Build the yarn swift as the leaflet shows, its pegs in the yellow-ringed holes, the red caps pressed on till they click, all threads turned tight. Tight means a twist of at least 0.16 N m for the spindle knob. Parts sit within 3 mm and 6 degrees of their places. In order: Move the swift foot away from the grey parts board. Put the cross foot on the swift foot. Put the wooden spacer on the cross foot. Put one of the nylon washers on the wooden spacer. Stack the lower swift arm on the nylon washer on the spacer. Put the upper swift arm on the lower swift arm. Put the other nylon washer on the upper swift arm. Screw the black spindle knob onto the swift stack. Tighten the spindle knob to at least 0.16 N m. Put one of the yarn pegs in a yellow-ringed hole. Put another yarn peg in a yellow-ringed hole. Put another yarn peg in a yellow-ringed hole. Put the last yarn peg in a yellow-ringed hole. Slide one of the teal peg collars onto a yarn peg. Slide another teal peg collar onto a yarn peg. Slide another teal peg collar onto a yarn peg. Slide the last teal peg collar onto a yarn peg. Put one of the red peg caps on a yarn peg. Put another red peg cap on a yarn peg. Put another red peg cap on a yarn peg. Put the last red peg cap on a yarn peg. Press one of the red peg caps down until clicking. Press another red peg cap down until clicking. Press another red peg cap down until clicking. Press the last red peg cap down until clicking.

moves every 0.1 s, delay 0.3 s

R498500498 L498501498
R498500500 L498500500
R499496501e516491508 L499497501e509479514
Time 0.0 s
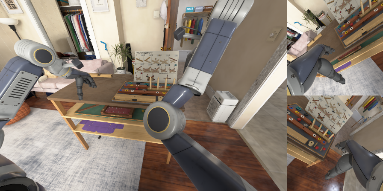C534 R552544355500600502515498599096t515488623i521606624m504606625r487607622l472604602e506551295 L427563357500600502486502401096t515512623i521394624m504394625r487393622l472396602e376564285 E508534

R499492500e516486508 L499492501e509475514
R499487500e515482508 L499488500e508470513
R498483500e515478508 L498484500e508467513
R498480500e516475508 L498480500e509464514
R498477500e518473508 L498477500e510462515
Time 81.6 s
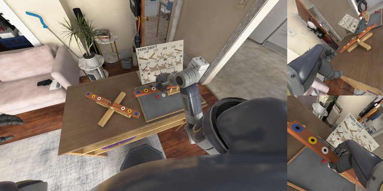C556 R525616344499600506459494591028t517525624i520568625m504568625r488567622l472564609e567629278 L361606278521591535452541422056t515489625i521418626m504418625r487417622l473416609e389595194 E481556

R445512484501486499500t499529489i500483495e487493525
R445513485501486500500e484492526
R444513485501486500500e481490527
R444512484502486500500e477488528
R444512484502486500500e474487528
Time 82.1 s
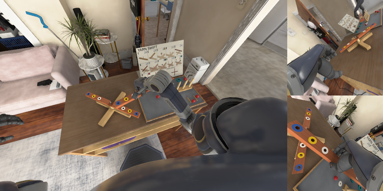C556 R493619336500600507436494577028t517525624i521568625m504568625r488567622l472564609e563626291 L361606278521591535452541422056t515489625i521418626m504418625r487417622l473416609e390595194 E481556

R444512485501487500500e471485527
R444512485501487500500
R445513485502486500500
R449514486502487500500
R456514488502489500500
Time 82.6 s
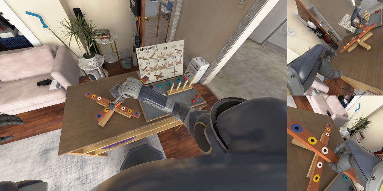C556 R461626327499600509419494558028t516525624i521568625m504568625r488568622l472564609e551621304 L361606278521591535452541422056t515489625i521418626m504418625r487417622l473416609e390595194 E481556

R472515493501493501500
R488515497
R498510500500499501500
R502504501
hold
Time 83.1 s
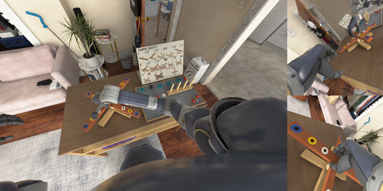C556 R439633321498599510409494541028t516525624i521568625m504568625r488568622l472564609e537615309 L362606278521591535452541422056t515489625i521418626m504418625r487417622l473416609e391595194 E481556

hold
R501500500501500500500
hold
R502502499501499500500
R503505499502497500500t499529490r500495498e502497504
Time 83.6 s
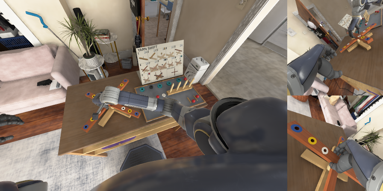C556 R438635321498599510409494541028t516525624i521568625m504568625r488568622l472564609e537616308 L361606278521591535452541422056t515489625i521418626m504418625r487417622l473416609e390595194 E481556

R503508500502497500500
R502509500501498500500
R501509499500498500500
R501508499
R502508499
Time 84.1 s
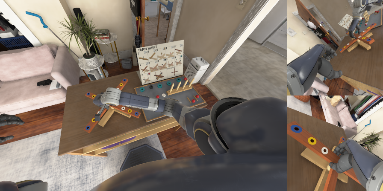C556 R439638321497599512407493537028t516525624i521568625m504568625r487568621l472564609e538617308 L361606278521591535452541422056t515489625i521418626m504418625r487417622l473416609e390595194 E481556

R502507500
R501505500
hold
hold
hold
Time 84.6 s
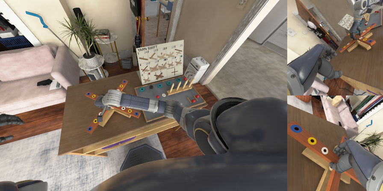C556 R439642321497599512407493536028t516525624i521568625m504568625r487568621l472564609e540618307 L361606278521591535452541422056t515489625i521418626m504418625r487417622l473416609e390595194 E481556

R501506498501501499500
R501511498502501498500
R500508498
R500503499t498529490r500496499
R501502499
R503501499
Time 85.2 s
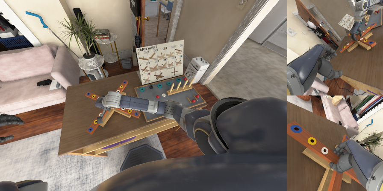C556 R438644321499599513407494537028t516525624i521568625m504568625r487568621l472564609e539619306 L361606278521591535452541422056t515489625i521418626m504418625r487417622l473416609e390595194 E481556

R503501500
hold
R501501501
R500501501
R500501500
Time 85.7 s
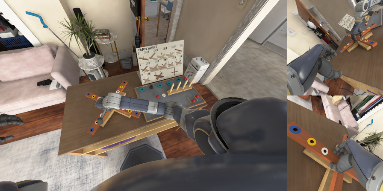C556 R439645321499599513407494537028t514525624i521568625m504568625r487568622l472564609e539619305 L361606278521591535452541422056t515489625i521418626m504418625r487417622l473416609e390595194 E481556

R500501499
R501502498t500530490i500484496
R501502499
hold
hold
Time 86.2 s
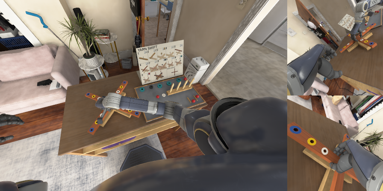C556 R438646321499599513407494537028t515525624i521568625m504568625r487568622l472564609e539619305 L361606278521591535452541422056t515489625i521418626m504418625r487417622l473416609e390595194 E481556

hold
R502503499t500516496i500492498m500496499r500498499
R501505499t500500499i500499500m500499500r500499500
R501504500t500499500i500502500m500501500r500501500l500502500
Rt500498500i500503500m500503500r500503500l500503500
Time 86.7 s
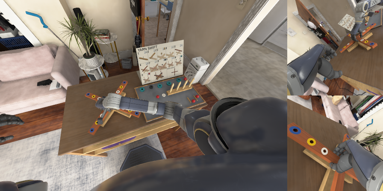C556 R438646321499599514407494537028t515524624i521567626m504568625r487568622l472564609e539619305 L361606278521591535452541422056t515489625i521418626m504418625r487417622l473416609e390595194 E481556

Rt500498500i500504500m500504500r500505500l500505500
Rt500494500i500507500m500508500r500508500l500511500
Rt500492500i500509500m500508500r500508500l500513500
Rt500494500l501510500
Rt500498500l501505500
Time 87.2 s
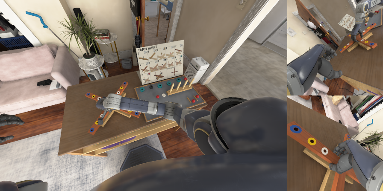C556 R438648321499599514407494537037t515520624i521572626m504572626r487573622l472569609e540620305 L361606278521591535452541422056t515489625i521418626m504418625r487417622l473416609e390595194 E481556

hold
R502500499
R502494499
R501487499
R501479500
R501476500e493487514
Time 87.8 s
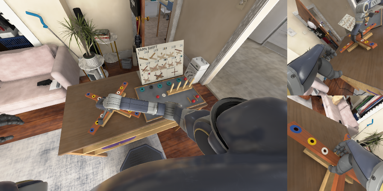C556 R438647321499599514407494537050t515514624i521580626m504579626r487579622l473582609e540620305 L361606278521591535452541422056t515489625i521418626m504418625r487417622l473416609e390595194 E481556

R501479499e493488513
R501485499e493491510
R501492499
hold
hold
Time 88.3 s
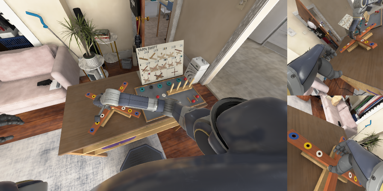C556 R439637321499599514407494537050t515514624i521580626m504579626r487579622l473582609e538616309 L361606278521591535452541422056t515489625i521418626m504418625r487417622l473416609e390595194 E481556

hold
Rt500499500i499501500
Rt500494501i498508501m500490495r501495498l500499500
Rt500485501i496516501m501474480r501477488l502483498
Rt501480500i496521498m502468462r502462465l505464484
Rt500481498i496516497m502479459r502471455l506462462
Rm501492473r502488462l504479457
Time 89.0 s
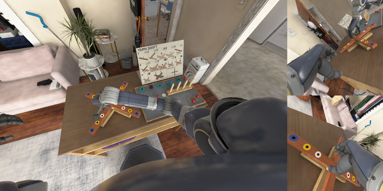C556 R438635321499599514407494537052t515512625i520583626m504576624r487578621l473581609e537615310 L361606278521591535452541422056t515489625i521418626m504418625r487417622l473416609e390595194 E481556

Rr501499481l501494473
Rm500499496
Rm500500498r500500498l501500498
R504501501500502501500t500512501i500492501l500501496
R508502503499507501500t501516501i500489502r500500499
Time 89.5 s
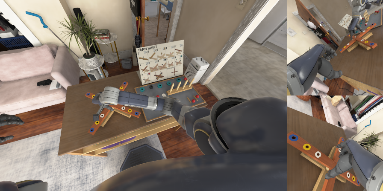C556 R438635321499599514407494537071t515488623i515605624m506544576r490540568l479538565e537615310 L361606278521591535452541422056t515489625i521418626m504418625r487417622l473416609e390595194 E481556

R515503505499513500500t500514498i500487500
R521503507499518500500t500510493i500487492
R526504509499522501500t501511485i500488487
R529505511498525501500t501509485i501489484
R530506511498526501500t501508491i501493492
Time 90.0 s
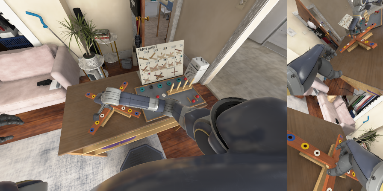C556 R442635322500599513412494546050t515503624i515593625m506544574r490540566l479539560e538617308 L361606278521591535452541422056t515489625i521418626m504418625r487417622l473416609e390595194 E481556

R530506511499527500500t500507495i501494494m500500499r500500499e503504494
R530506511499527500500t500501499i500499499m501500500r499500500e502503496
R530506512499527501500t500503499i500499499m501500500r499500500e501503494
R530506512499527501500t501500500m500500501r500500501e501504494
R531506511499526501500t500501500m499500500e500503495
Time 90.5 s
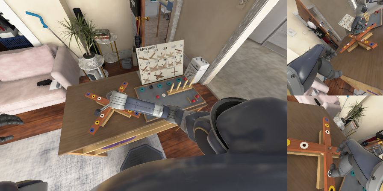C556 R457638328503600509442495581026t517518607i516575608m506544574r490540566l479539560e542623301 L361606278521591535452541422056t515489625i521418626m504418625r487417622l473416609e390595194 E481556

R531505511499526502500t500499500e500502496
R531505511499527502500
R531506511499527501500
R530506511500526501500
R530506511500526501500
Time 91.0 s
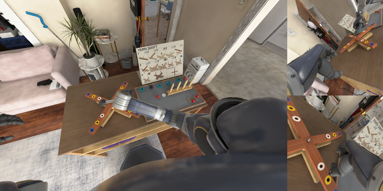C556 R473640335503600504490496599024t517520607i516575607m506544574r490540566l478539559e545626295 L361606278521591535452541422056t515489625i521418626m504418625r487417622l473416609e390595194 E481556

R531506511500526502500
R530506511501526502500
R528505511501525501500e494501499
R527504511501525501500e485504488
R529505510501525502500e478506479
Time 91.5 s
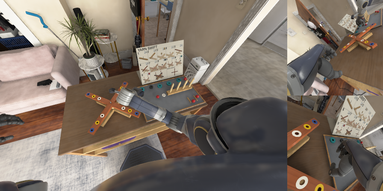C556 R489643341501600502540497592025t517519606i516574607m506544574r490540566l478539559e545628291 L361606278521591535452541422056t515489625i521418626m504418625r487417622l473416609e390595194 E481556

R530506510501526502500e476504480
R531506510501527501500e476501487
R532506511501527501500e476498493
R532506511502527501500e478497497
R531506511502527501500e479495502
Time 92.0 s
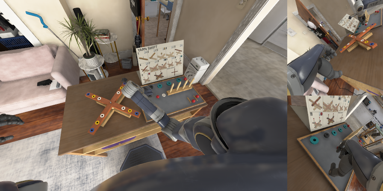C556 R504645347499600504578499562025t517519606i516574607m506544574r490540566l478539559e538631283 L361606278521591535452541422056t515489625i521418626m504418625r487417622l473416609e390595194 E481556

R530506511502526500500e480493506
R530506511502526500500e481491510
R531506510502527500500e483490514
R531506510502527500500e486489517
R530506511503526500500e488488520
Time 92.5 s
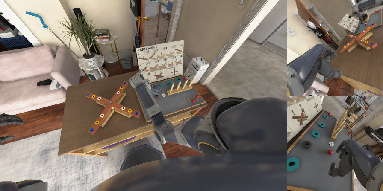C556 R519648353499600507598499520025t517519606i516574607m506544574r490540566l478539559e527629281 L361606278521591535452541422056t515489625i521418626m504418625r487417622l473416609e390595194 E481556

R529506511503526500500e489487522
R527508510502524500500e487485522
R522511508502519500500e486485518
R514514505501511500500e490489510
R507514501500505499500
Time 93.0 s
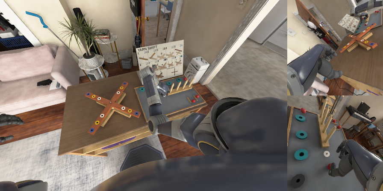C556 R537651359504599510594500465025t517519606i516574607m506544574r490540566l478539559e520623289 L361606278521591535452541422056t515489625i521418626m504418625r487417622l473416609e390595194 E481556

R503508499
R502503499501500500500
R501501500
hold
hold
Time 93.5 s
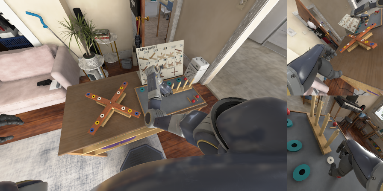C556 R543657362507599510585500447025t517519606i516574607m506544574r490540566l478539559e517619294 L361606278521591535452541422056t515489625i521418626m504418625r487417622l473416609e390595194 E481556

R500507500
R500514500
R501518500
R501519500t500504500i500496500
R501516500
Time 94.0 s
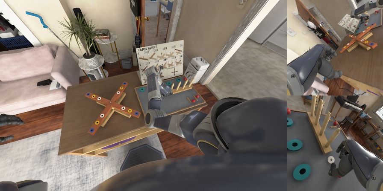C556 R543659362506599511585500448025t517519606i516574607m506544574r490540566l478539559e517620293 L361606278521591535452541422056t515489625i521418626m504418625r487417622l473416609e390595194 E481556

R501512500t500504500i500495500
Ri500495500
R501503499t500503500i500495500
Ri501495500
Rt501503500i501495500
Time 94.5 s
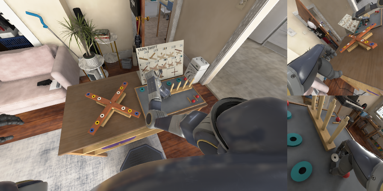C556 R543666362506599511585500448019t517523606i517570607m506544574r490540566l478539559e518620293 L361606278521591535452541422056t515489625i521418626m504418625r487417622l473416609e390595194 E481556

Rt501504500i501495500
Rt500500499i500499500
R501502500t500503499i500498499m500500499r500500498l500500499
Rt500504498i500497498m501500497r500500497l501500498
R501500500t500505498i500495498r500500497l501500497
R501494500i501494498m500500497r500500497
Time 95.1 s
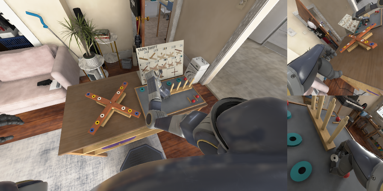C556 R543666362506599511585501448014t517525607i518564608m506544574r490540566l478539559e518621293 L361606278521591535452541422056t515489625i521418626m504418625r487417622l473416609e390595194 E481556

R500486499500499500500t500505498i501493498m500500497r500500497l501500497
R493476497500495500500t500505498i501492497m500500497r500500497
R485468495500489500500e488498492
R474471491500482500500t500506497m500500497r500501497l500500498e480498482
R465478488500476500500e476498473
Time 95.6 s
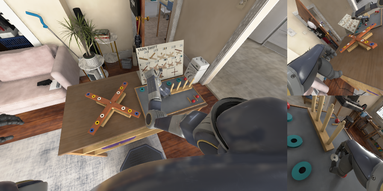C556 R542662362506599511586500449013t517527607i517565608m506544569r490540561l479539555e517620293 L361606278521591535452541422056t515489625i521418626m504418625r487417622l473416609e390595194 E481556

R462486487500473500500m500500497r500501497l500501498e483501470
R462492487500472500500e494506472
R462495487500472500500m500501498r500501498l500501499
R461496488500472500500
R461496488500472500500
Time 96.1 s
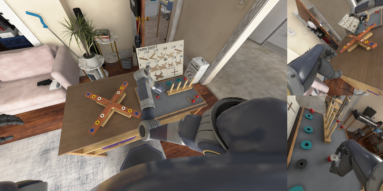C556 R525649357501599513599501488013t517527607i517565608m507544565r490541557l479540552e510621281 L361607278521591535452541422056t515489625i521418626m504418625r487417622l473416609e390595194 E481556

R461496488500473500500m500501499r499502499l500501499
R461496487499473501500
R461495487499472501500
R461495488500472500500
R461496488500472500500
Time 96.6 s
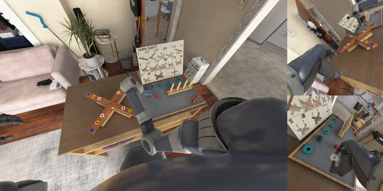C556 R503646350495599511592500540013t517527607i517565608m507545563r490543556l478541551e513626269 L361606278521591535452541422056t515489625i521418626m504418625r487417622l473416609e390595194 E481556

R461496488500472501500
R461495488500473501500
R461495488500473501500
R461495488500472501500
R461495487500472501500e492496498
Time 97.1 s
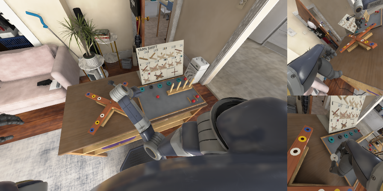C556 R480643344490599507558501581014t517527607i517565608m506545563r490543556l478541551e516628265 L361606278521591535452541422056t515489625i521418626m504418625r487417622l473416609e390595194 E481556

R461495487500473501500
R464496489500474501500
R468496490500477500500
R476497492500483501500
R485498495500488501500
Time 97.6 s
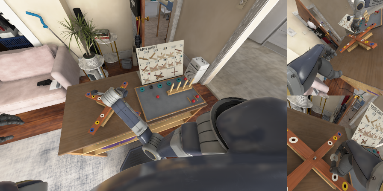C556 R458640337488599500510501600014t517527607i517565608m506545563r490543556l478541551e515627264 L361606278521591535452541422056t515489625i521418626m504418625r487417622l473416609e390595194 E481556

R493500497
R499500499
hold
hold
R496505499
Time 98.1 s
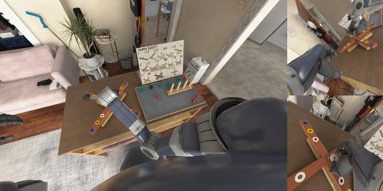C556 R448638334488599497486501599014t517527607i517565608m506545563r490543556l478541551e512626265 L362606278521591535452541422056t515489625i521418626m504418625r487417622l473416609e390595194 E481556

R491509499
R493511499
R498511499
R501508499
hold
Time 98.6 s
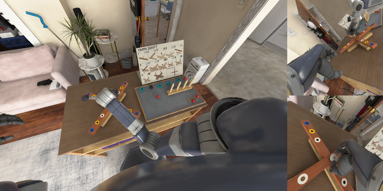C556 R445640334488599497486501599014t517527607i517565608m506545563r490543556l478541551e512625265 L361606278521591535452541422056t515489625i521418626m504418625r487417622l473416609e390595194 E481556

hold
hold
R500501500
hold
hold
hold
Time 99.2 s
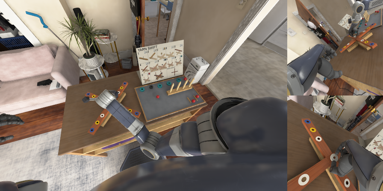C556 R445643334488599497486501599014t517527607i517565608m506545563r490543556l478541551e512626265 L361606278521591535452541422056t515489625i521418626m504418625r487417622l473416609e390595194 E481556

R501503500
R501506499
R501508499
R501508500500499500500t500504498i501494497
R502508500t500501499i500498499
R502508499t500499500i500501500
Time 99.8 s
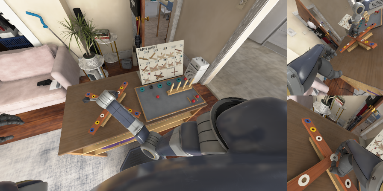C556 R444645334488599497486501599014t517527607i517565608m506545563r490543556l478541551e513626265 L362606278521591535452541422056t515489625i521418626m504418625r487417622l473416609e390595194 E481556

R501505499t500497500i500502500
Rt499496501i499504500
Rt499492500i499510500m500499504r500498504l500500502
Rt499495499m500498507l500499503
R501501500t500497499m500498507r500498507l501498506
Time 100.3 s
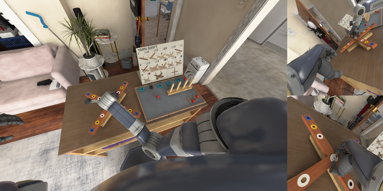C556 R445648334488599497485501599015t517525607i517566608m506545563r490543556l478541551e514627264 L361606278521591535452541422056t515489625i521418626m504418625r487417622l473416609e390595194 E481556

Ri500501499m500500506r500500504l501499503
Rm500500504r500500504
Rm500500503l500500502
R501499499r500500502
R501490499r500500502
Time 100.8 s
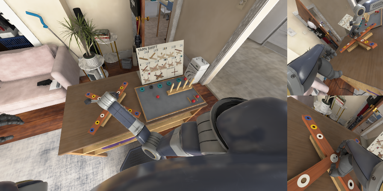C556 R445648334488599497485501599026t516519607i516575608m507544572r490541563l479540556e514627265 L362606278521591535452541422056t515489625i521418626m504418625r487417622l473416609e390595194 E481556

R501480499l500500502
R502477499r500499501
R501479500l501500501
R501488500
hold
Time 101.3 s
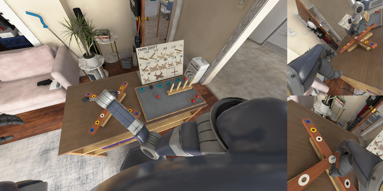C556 R444643334488599497485501599026t516519607i516575607m506543574r490541566l478539558e512626265 L362606278521591535452541422056t515489625i521418626m504418625r487417622l473416609e390595194 E481556

R501500499
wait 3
Rt500500501i500501502m500500501
Rt501496508i500507510m499501512
Rt502486516i501519517m498510532
Rt500476515i503525513m499538546
Rt498475507i507519505m501559536
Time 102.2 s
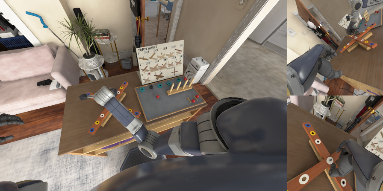C556 R445637334488599497485501599026t516519607i516575608m506543574r490540566l479540559e510624266 L362606278521591535452541422056t515489625i521418626m504418625r487417622l473416609e390595194 E481556

Rm502543516
Ri504503500m501525501
Rm500510499
hold
hold
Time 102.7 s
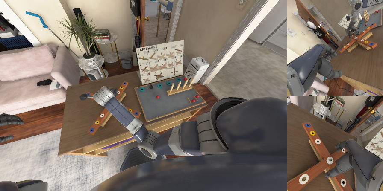C556 R445637334488599497485501599096t516490624i522605625m506596626r490540566l479540559e510624266 L362606278521591535452541422056t515489625i521418626m504418625r487417622l473416609e390595194 E481556

R507496503500498500500t499508502i500496501m500496500
R515492508500495500500t499516502i500488501m500488500
R526494516500490499500t500514501i500490500m500488500e502500506
R536499523499486498500t500509500i500493499m500489500
R543504528499483497500t500508499i500493499m500488500
